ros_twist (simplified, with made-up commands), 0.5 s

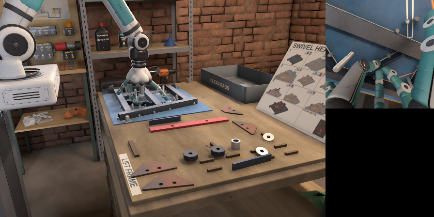R 474 122 38, -6 4 -100, -55 -83 0, 7, tips 0 -11 147, 112 -36 129, 7 9 148, -8 9 147, -112 -36 129. Base. Camera 245 -982 394, 27 90 -33, 95 -30 -4

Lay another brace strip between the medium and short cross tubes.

twist: {linear: {x: 0.000, y: 0.000, z: 0.111}, angular: {x: 0.00, y: 0.00, z: 0.00}}
gripper: {position: 0.021}
thumb: {thumb_x: 0.000, thumb_y: -0.018, thumb_z: 0.001}
index: {index_x: 0.002, index_y: 0.000, index_z: -0.001}
middle: {middle_x: 0.008, middle_y: 0.014, middle_z: -0.002}
ring: {ring_x: -0.006, ring_y: 0.011, ring_z: 0.000}
little: {little_x: -0.003, little_y: -0.001, little_z: 0.000}
cmd_vel: {linear: {x: 0.000, y: 0.000}, angular: {z: 0.000}}
